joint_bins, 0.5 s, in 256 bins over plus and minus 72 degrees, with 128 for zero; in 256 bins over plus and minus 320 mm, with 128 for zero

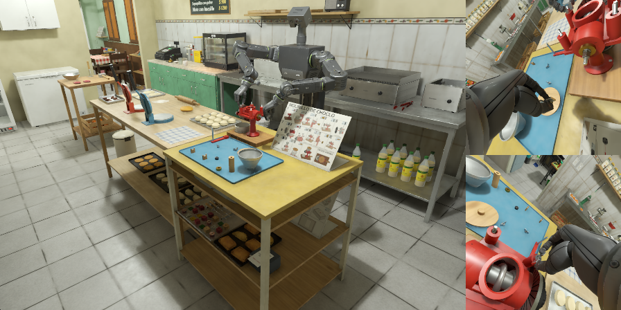R joints 105 17 -120 97 60 -60 96, 569 -16 234, 0 1 -100, 100 -3 0, 7, tips 10 25 104, 13 53 105, 5 36 63, -8 34 56, -18 33 50. L joints 67 58 -77 96 81 -48 -6, 563 231 196, -1 0 -100, -75 66 1, 3, tips 14 -28 105, 15 -49 106, 5 -38 52, -9 -36 47, -18 -35 43. Torso joints 893. Base. Camera 1752 1483 765, -54 -73 -42, -80 60 -3

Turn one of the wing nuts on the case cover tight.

137 139 128 135 135 139 105 0 122 131 127 129 123 126 128 128 127 128 128 127 128 128 127 133 120 130 146 134 116 124 0 128 128 128 128 128 128 128 128 128 128 128 128 128 128 128 128 128 128 128
